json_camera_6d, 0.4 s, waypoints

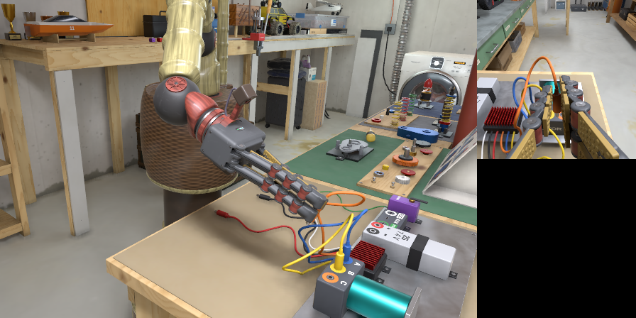R 104 59 542, 75 57 -35, -55 24 -80, 10. Base. Camera 418, 4 -94 -35
{"arm": {"position": [0.104, 0.059, 0.542], "rotation": [0.370, -0.789, -0.491, -0.554, 0.236, -0.798], "gripper": 0.010}, "base": [0.000, 0.000, 0.000]}

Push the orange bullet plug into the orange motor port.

{"arm": {"position": [0.125, 0.115, 0.532], "rotation": [0.084, -0.935, -0.344, -0.585, 0.233, -0.777], "gripper": 0.000}, "base": [0.000, 0.000, 0.000]}
